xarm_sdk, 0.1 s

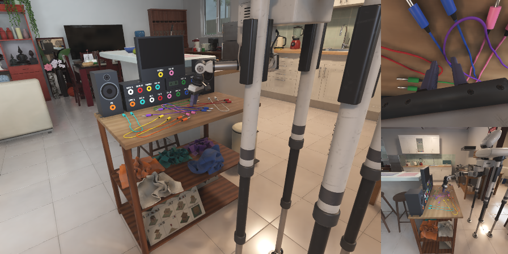R 722 -46 834, 24 10 -96, -39 92 0, 26. Base. Camera -313 671 1209, 77 -51 -39, -57 -82 -5
arm.set_servo_cartesian([721.7, -46.3, 833.8, -179.7, 15.2, -157.1])
arm.set_gripper_position(202)
base.move(0.0, 0.0, 0.0)

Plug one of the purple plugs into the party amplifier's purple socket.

arm.set_servo_cartesian([726.4, -35.5, 853.7, -179.8, 16.4, -154.1])
